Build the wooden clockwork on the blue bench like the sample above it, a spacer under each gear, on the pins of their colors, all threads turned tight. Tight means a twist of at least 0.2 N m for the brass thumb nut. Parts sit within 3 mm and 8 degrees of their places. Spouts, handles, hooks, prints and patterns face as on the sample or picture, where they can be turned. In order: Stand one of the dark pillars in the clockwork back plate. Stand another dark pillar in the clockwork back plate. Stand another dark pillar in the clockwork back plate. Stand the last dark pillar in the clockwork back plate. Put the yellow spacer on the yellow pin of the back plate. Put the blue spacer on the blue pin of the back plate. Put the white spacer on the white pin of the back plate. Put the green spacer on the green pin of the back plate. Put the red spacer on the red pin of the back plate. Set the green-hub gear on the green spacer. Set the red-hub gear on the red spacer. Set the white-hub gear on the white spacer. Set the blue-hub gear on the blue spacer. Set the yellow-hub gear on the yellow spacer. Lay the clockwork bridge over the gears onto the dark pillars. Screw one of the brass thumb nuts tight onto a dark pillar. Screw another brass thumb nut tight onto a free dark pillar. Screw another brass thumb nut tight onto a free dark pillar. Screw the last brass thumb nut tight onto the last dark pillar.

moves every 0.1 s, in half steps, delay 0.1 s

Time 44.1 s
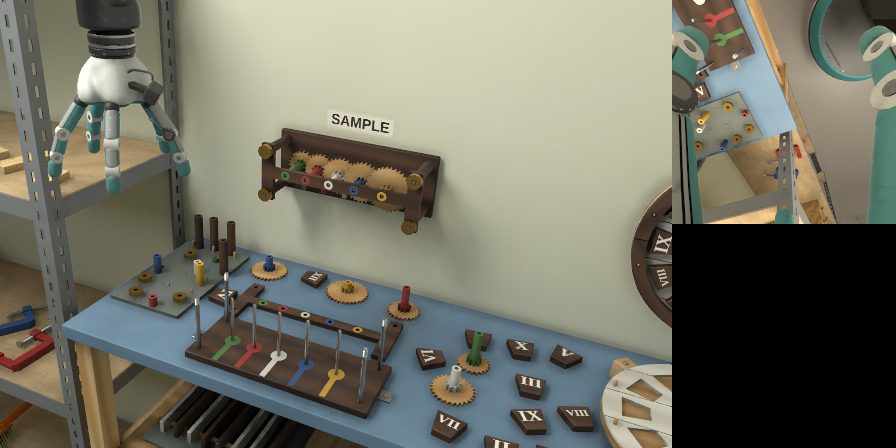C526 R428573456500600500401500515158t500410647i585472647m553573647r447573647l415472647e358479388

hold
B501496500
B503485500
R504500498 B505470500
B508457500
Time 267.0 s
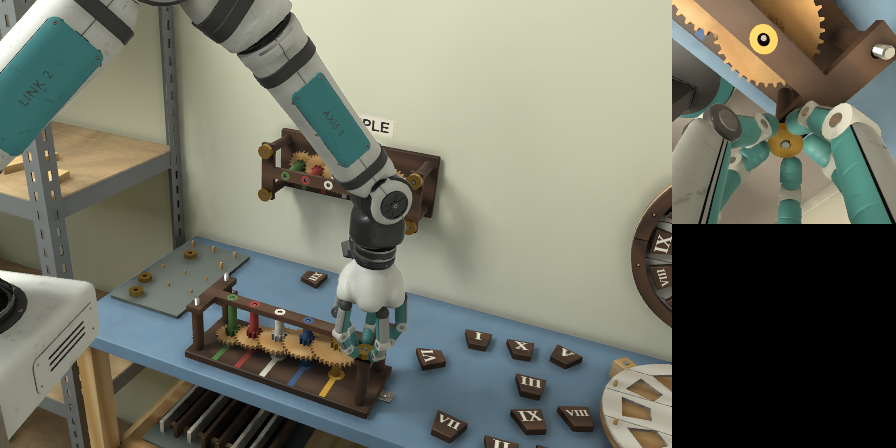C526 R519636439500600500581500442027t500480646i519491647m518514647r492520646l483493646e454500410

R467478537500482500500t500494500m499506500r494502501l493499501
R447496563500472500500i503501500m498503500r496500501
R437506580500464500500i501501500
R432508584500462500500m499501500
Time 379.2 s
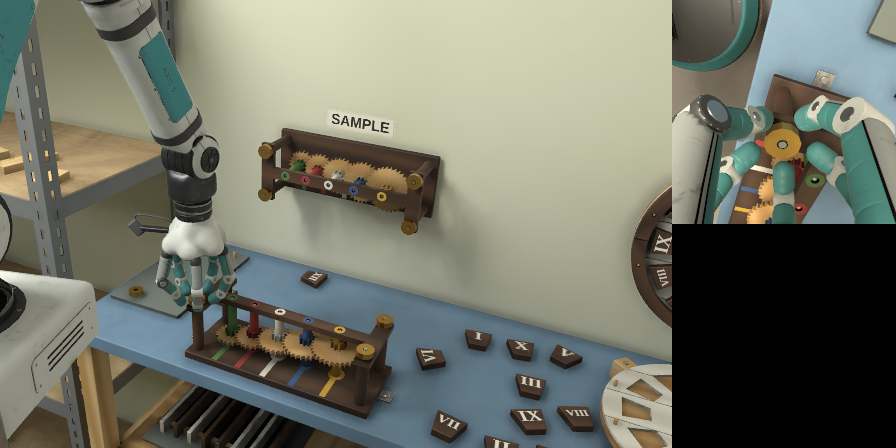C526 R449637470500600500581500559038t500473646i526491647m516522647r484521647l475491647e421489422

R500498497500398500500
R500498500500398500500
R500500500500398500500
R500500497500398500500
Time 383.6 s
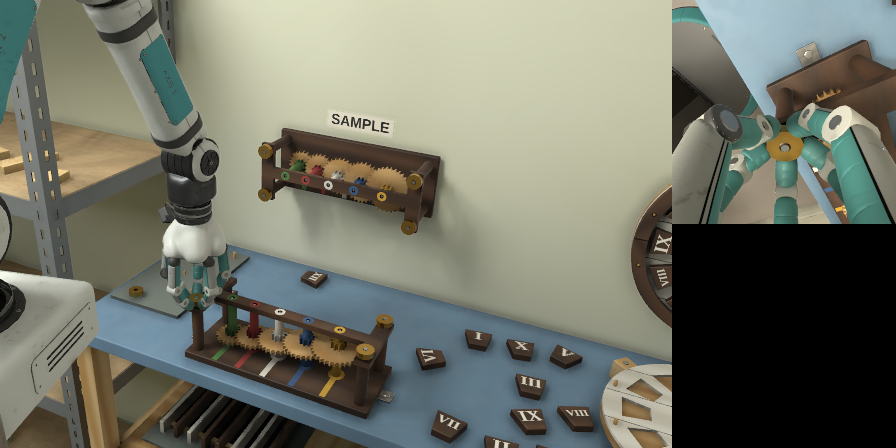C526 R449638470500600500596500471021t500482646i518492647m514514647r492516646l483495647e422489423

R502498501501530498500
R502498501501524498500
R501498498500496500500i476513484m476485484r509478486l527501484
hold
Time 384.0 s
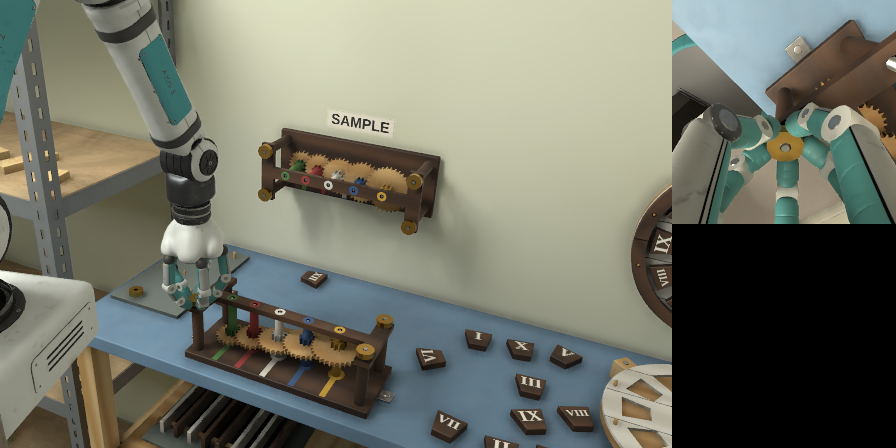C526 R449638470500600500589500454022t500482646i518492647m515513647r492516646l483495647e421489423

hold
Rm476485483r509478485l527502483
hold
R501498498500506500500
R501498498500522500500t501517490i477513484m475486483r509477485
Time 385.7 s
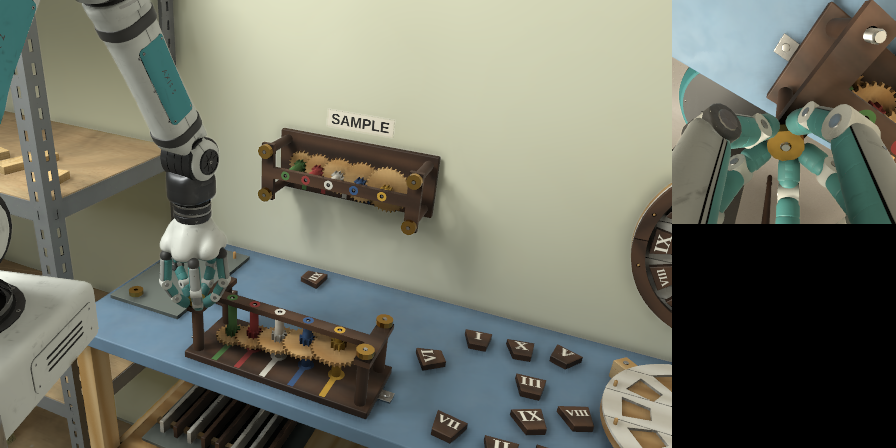C526 R448638470500600500572500431024t500480646i519491647m509518647r492518646l482495647e421489423

R503488500t500500499i501500500m500500499
R501478498500494500500t500498499i503499500m502502499r499501499l499499499
R501482498502456501500t500494500i506499500m504504500r495504500l494498499
R500494497502416501500m505503501
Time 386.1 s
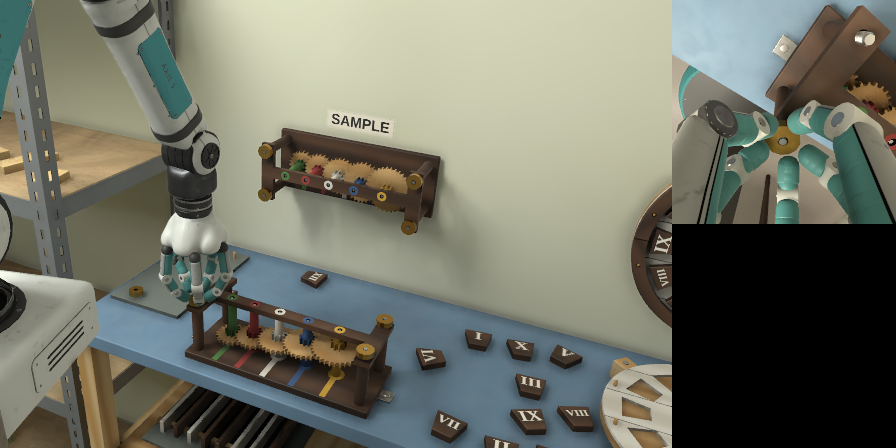C526 R449635470500600500576500435028t500478646i521491647m510520646r491519646l481494646e421488421

R500498497500400500500t500497501i504501500m504501501r495502501
R500496497500398500500m503500500
R501496498500398500500
R501496498500398500500r499500500
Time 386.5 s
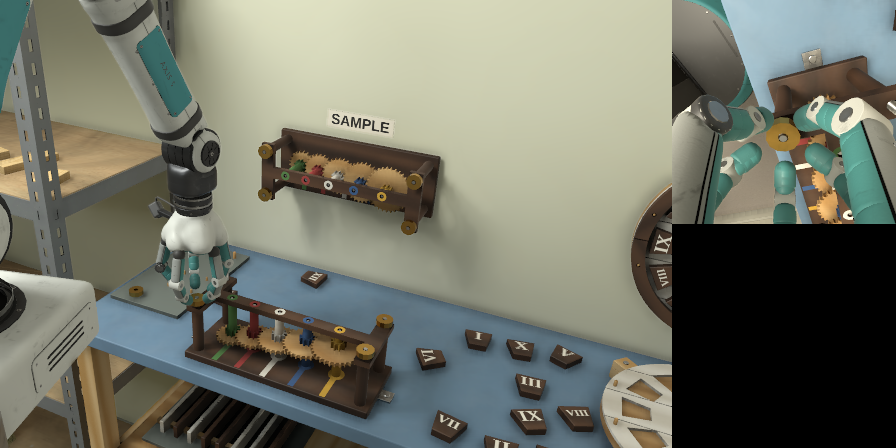C526 R449634470499600500600501505037t500474647i525491647m515522647r485522647l475492646e420488420

R498496499502396501500
R498496499502396501500
R501498498501398498500
R501498498501398498500
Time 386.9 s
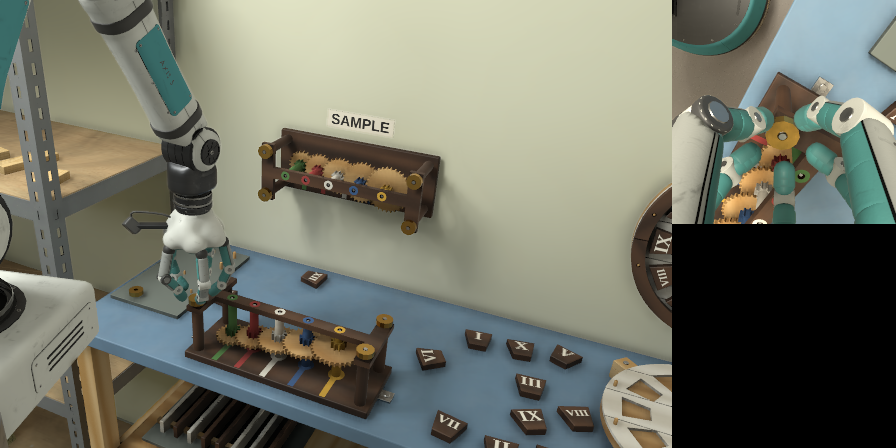C526 R449634470499600500567500575037t500474647i525491647m515522646r485522647l474492646e420488420

R500496497500396500500
R500496497500396500500
R501496498500398500500
R501496498500398500500
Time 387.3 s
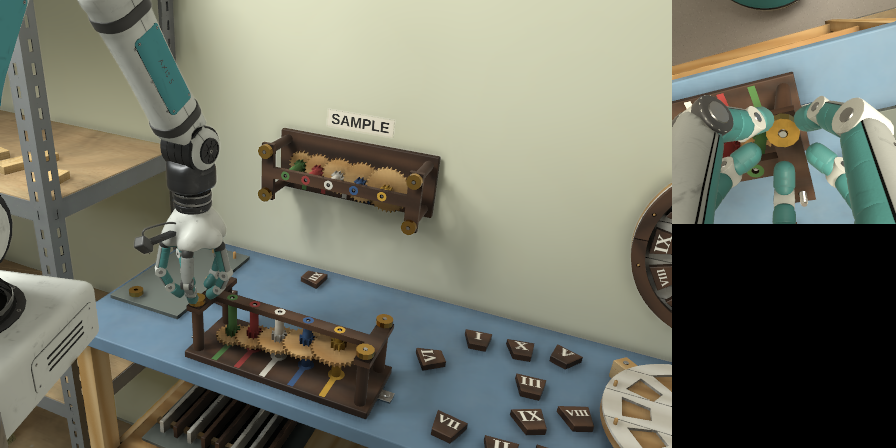C526 R449634470500600500494500600037t500474647i525491647m515522646r485522647l474492646e420487420

R500496497502398501500
R500498497502398501500
R497496500500408500500
R490488510500444500500
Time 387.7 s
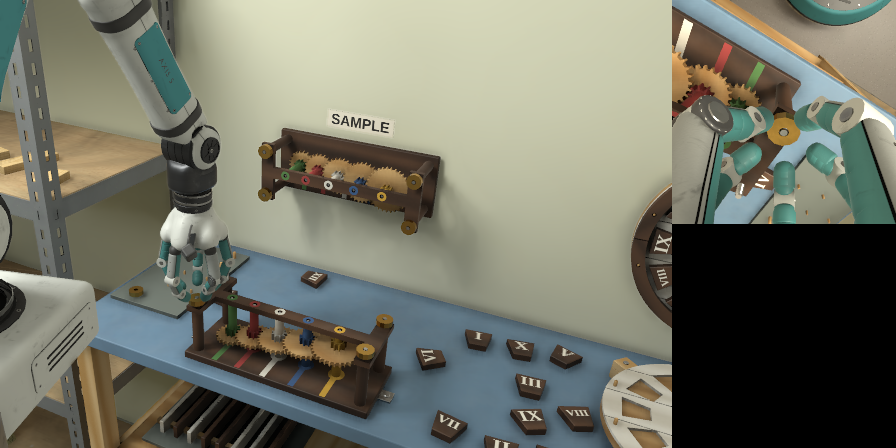C526 R449633470499600500432499573037t500474647i525491647m515522646r485522647l474492646e420487419

R477486523500472500500
R459496544500476500500
R443506562500472500500
R435512569500468500500
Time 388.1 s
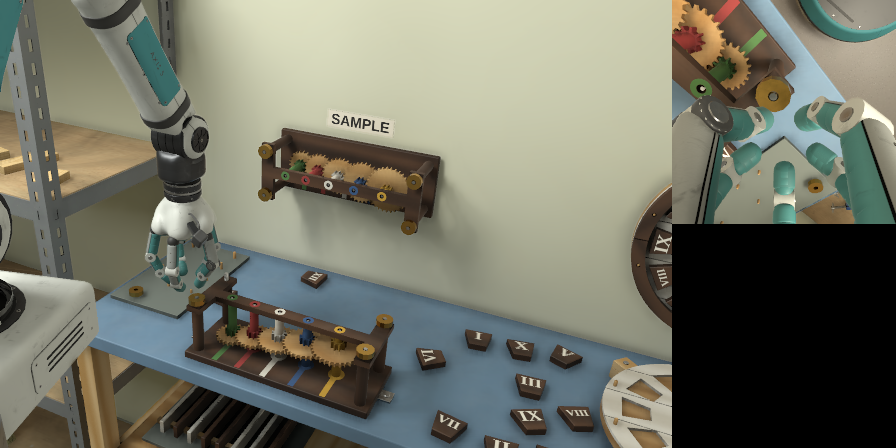C526 R442632478500600500410500545037t500474647i525491647m515522646r485522647l474492646e417488421

R434512571502466501500
R435512569502468501500
R435512569502468501500
R435512569502466501500
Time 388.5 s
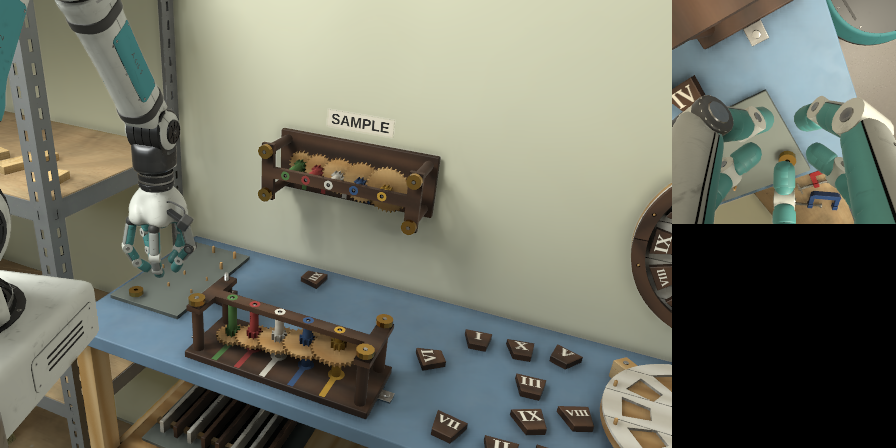C526 R427635494500600499402500521037t500474647i525491647m515522646r485522647l474492646e413492431

R436518567502466501500
R443534562502468501500
R452550554502470501500
R466566535502474501500
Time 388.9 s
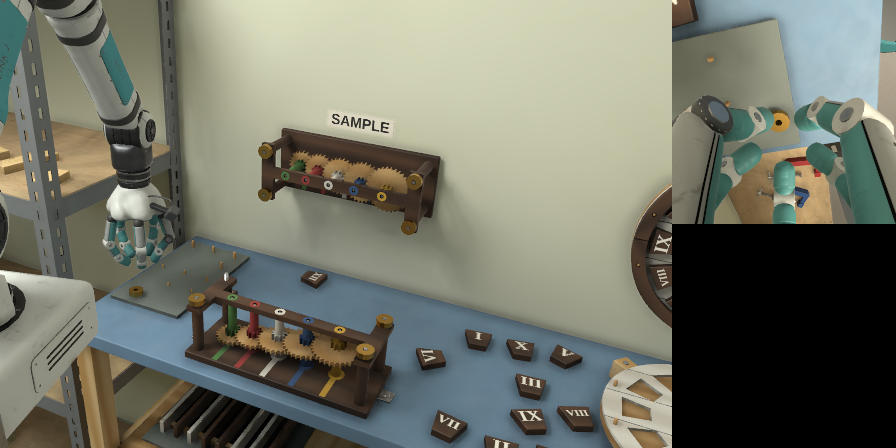C526 R413641509500600499400500495037t500474647i525491647m515522646r485522647l474492646e407499443

R481570518502480501500
R494558508503488500500
R500538500503494500500
R501516498
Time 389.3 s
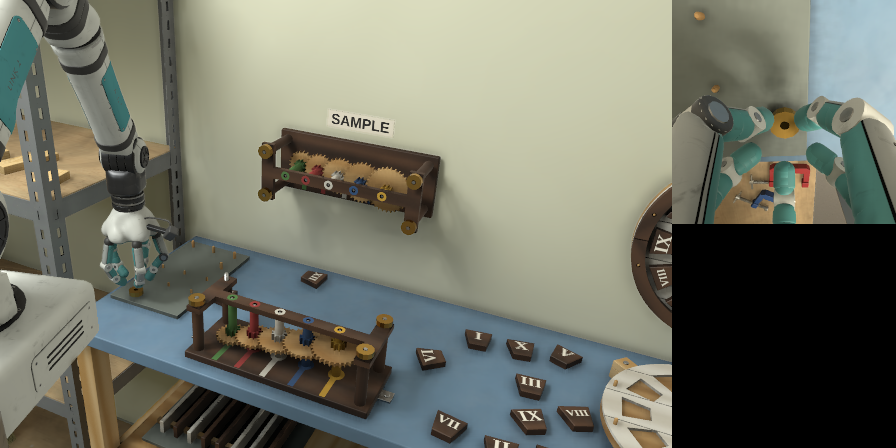C526 R409655513500600500402500482037t500474647i525491647m515522646r485522647l474492646e405509453

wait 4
R502498497
hold
R504498498
hold
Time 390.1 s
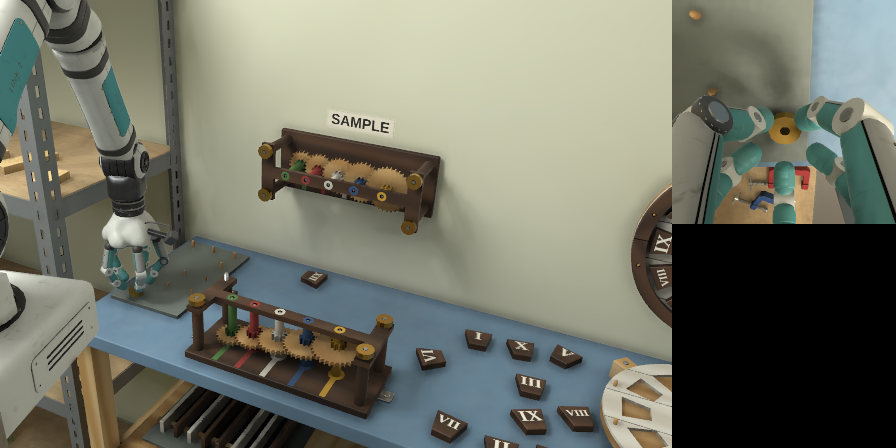C526 R409657513500600500402500481037t500474647i525491647m515522646r485522647l474492646e405510455

hold
R500510497
R500522497
R500526497
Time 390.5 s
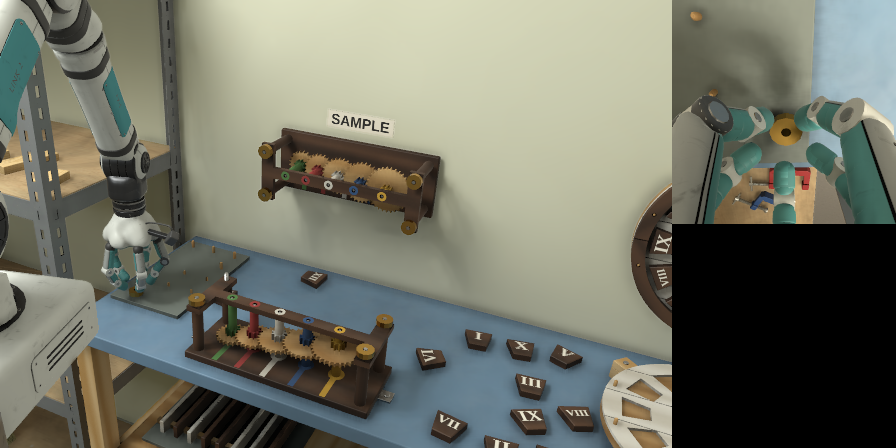C526 R409658513500600500402500481037t500474647i525491647m515522646r485522647l474492646e405511455

R500520497t500502500i498501500m500499500r501498500l501500500
R500512497500500500500t500505500i494502500m498496500r503496500l504501500
R500504497t500505500r503496500
Rt500505500i494502499m497496500r503496500l504501500
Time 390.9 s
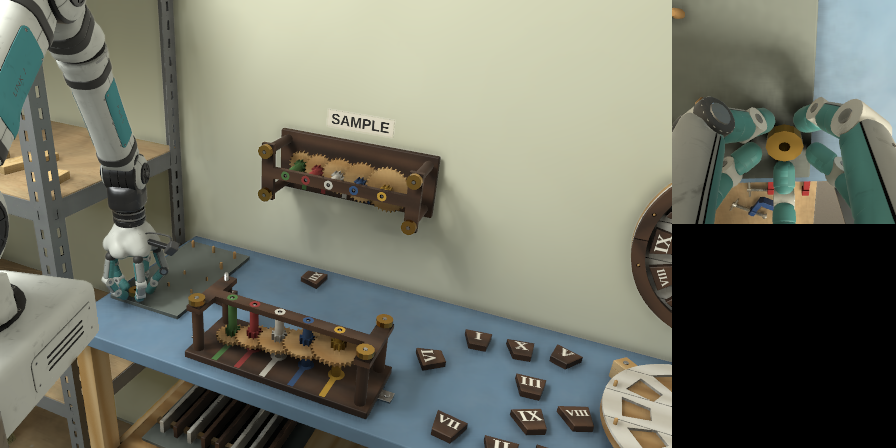C526 R409662513500600500402500481034t500476647i524492647m515521646r485520647l475492646e405514458

Rt500505500i494502499m497496500r503496500l504502500
Rt500505500i495502500m497496500r503496500l504502500
Rt500500499i500500499m500501500r500499500l505502500
R502500497t500502499i498501499m499498499r502498499l501500500
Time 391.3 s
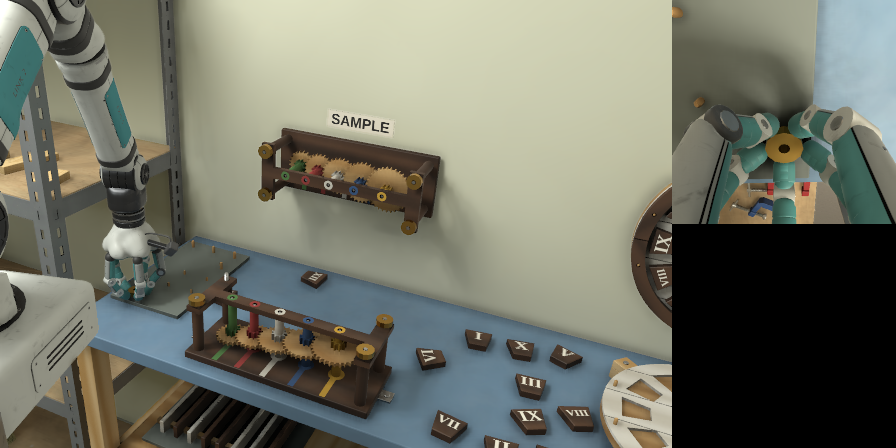C526 R409662513500600500402500481026t500480648i518494647m513517647r488517648l480494647e405514458

R502498497t500509496i489504494m493490494r508490494l509503495
R502488497t500516492i479507489m487482489r513482488l518506489
R501478498t500520488i474508483m484477483r516477482l524508484
R501476498t500519489l523508485
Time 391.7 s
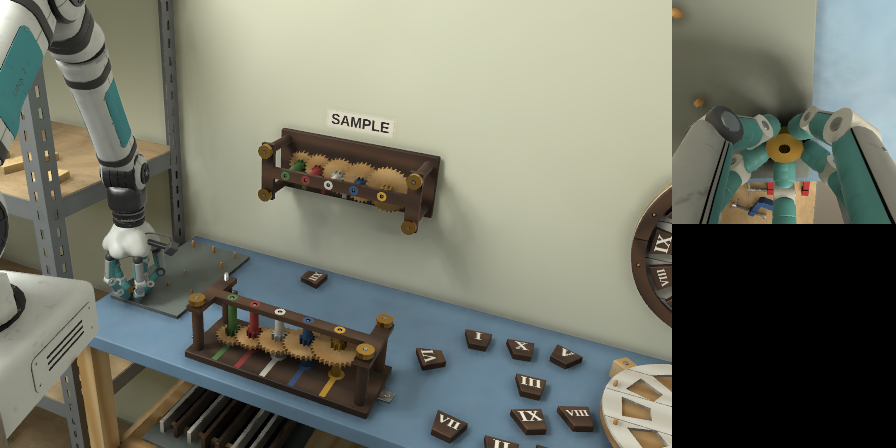C526 R409662513500600500402500481023t500482647i517495647m512517647r489516647l482494646e405514457

R501480498m485478484l522509485
R501486498r517479483
Ri475506484
hold
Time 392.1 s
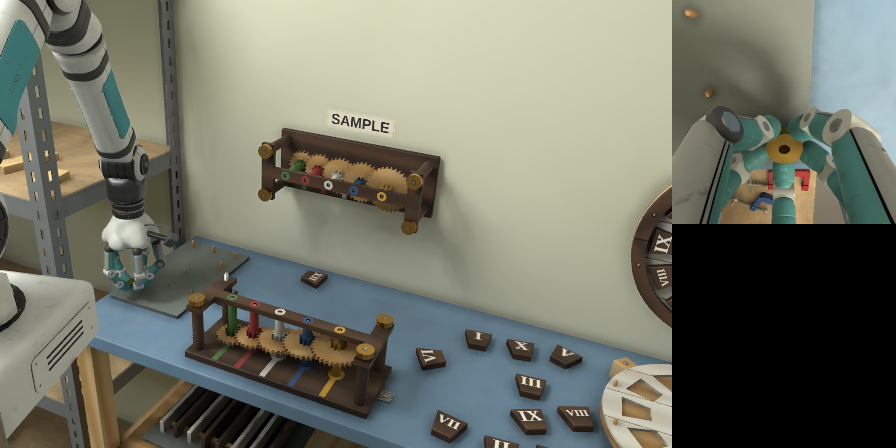C526 R409658513500600500402500481022t500482646i517495646m511516646r489515647l483493646e405511455

hold
R502476497500498500500
R502452497500496500500
R505428496500494500500m485478484l521510486
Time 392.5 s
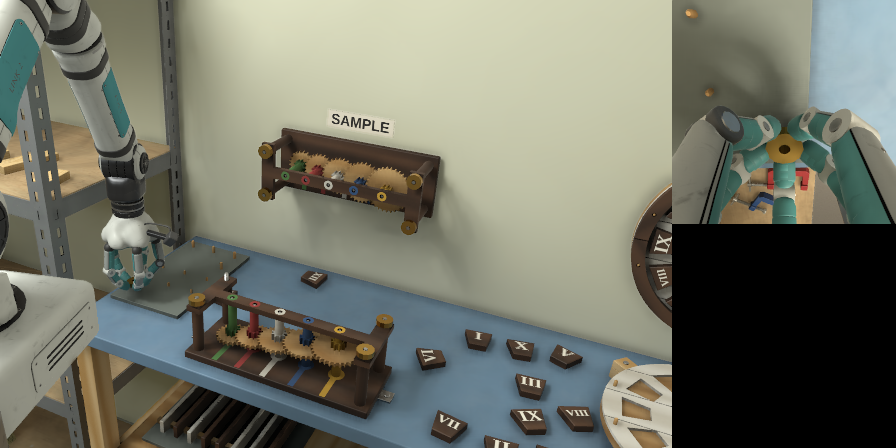C526 R409656513500600500402500481022t500482646i517495646m512516646r489516647l483494646e405510454

R512414494500490500500
R531414486500482500500
R551426476499474502500
R571452466499470502500
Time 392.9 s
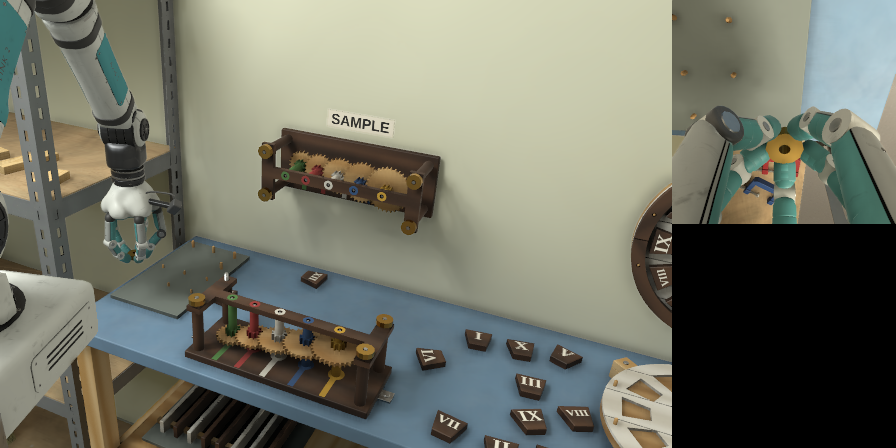C526 R412639512500600500404500472022t500482646i517495646m512516646r489516647l483494646e406500444

R585476461500468500500
R590490460500468500500
R591496459500466500500
R590496458498466499500
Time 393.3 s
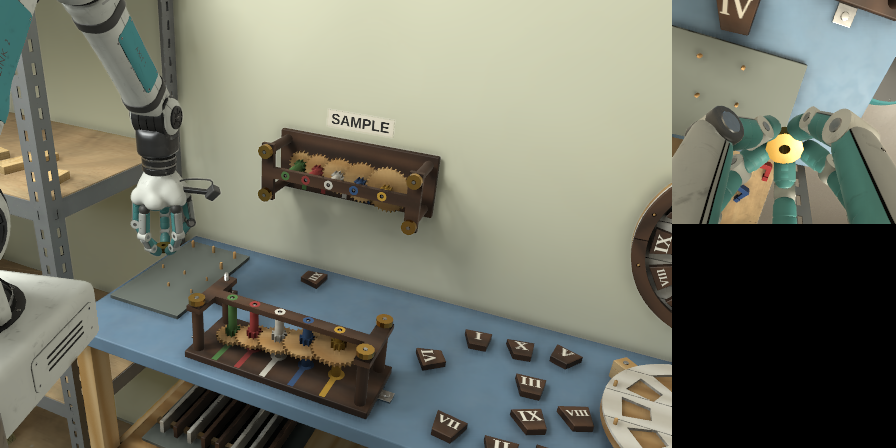C526 R429632504499600500413499450022t500482646i517495646m512516646r489516647l483494646e413495436

R590496458498466499500
R586498460501468498500
R578500464501472498500
R559502472500478500500
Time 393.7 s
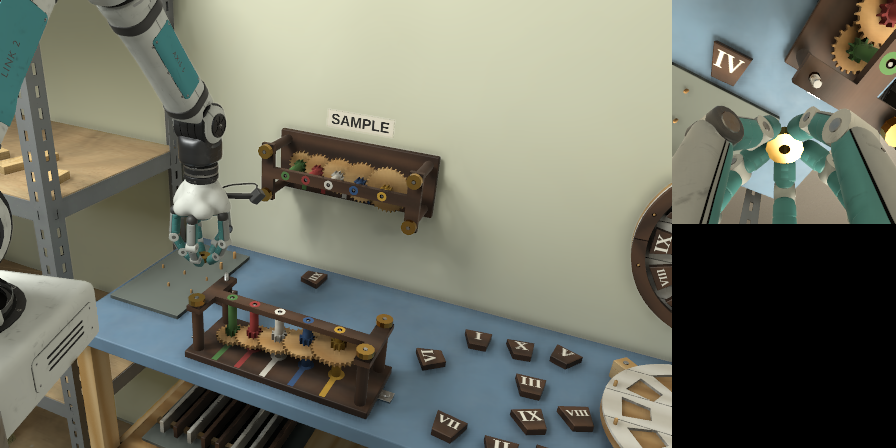C526 R449632495499600500429500430022t500482646i517495646m512516646r489516647l483494646e421494432

R539504482500484500500
R520502490
hold
Rl521511486
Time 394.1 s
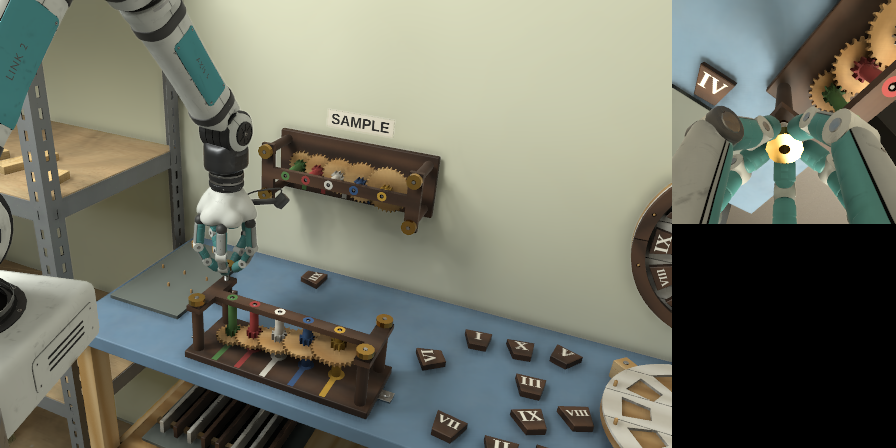C526 R459633491499600500438499421022t500482646i517495646m512516646r489516647l483494646e426495431

hold
hold
hold
R498498499
hold
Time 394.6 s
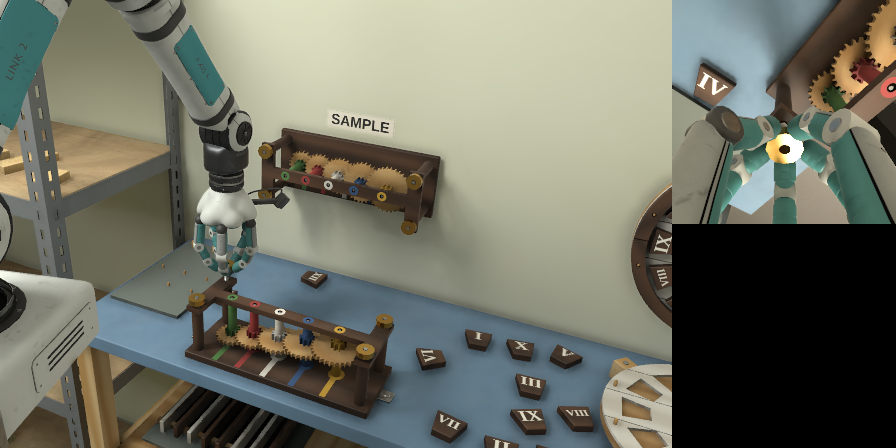C526 R459633491500600500438500422022t500482646i517495646m512516647r489516647l482495646e425495431

hold
hold
R498500499
R498504499
R498508499
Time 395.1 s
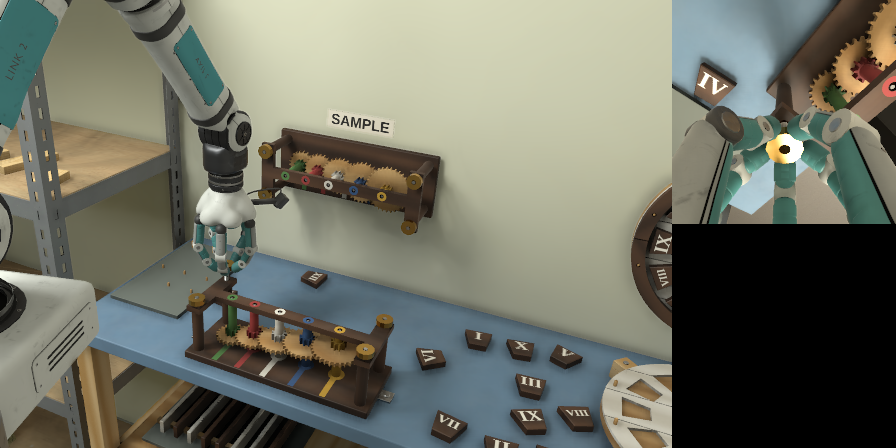C526 R459633491500600500438500422022t500482646i517495646m512516647r489516647l482495646e425495431

R500510497
R501510498
R501508498
R500508497
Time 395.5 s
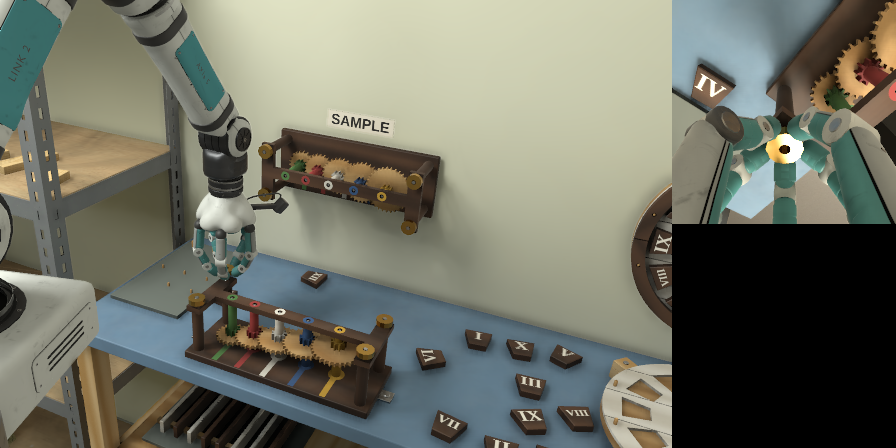C526 R459635491500600500438500422022t500482646i517495646m512516647r489516647l482495646e426496433

R500510497
R500510497
hold
hold
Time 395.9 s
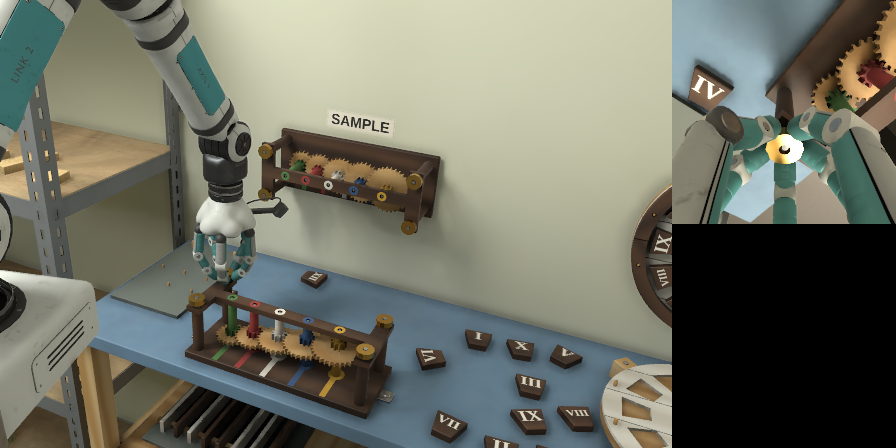C526 R458637491500600500438500422022t500482646i517495646m512516646r489516647l482495646e427497434

R501502498500544500500
R500502497498588499500
R500502497498602499500
R500502497500604500500t501518490m483479483r515477483l521510486
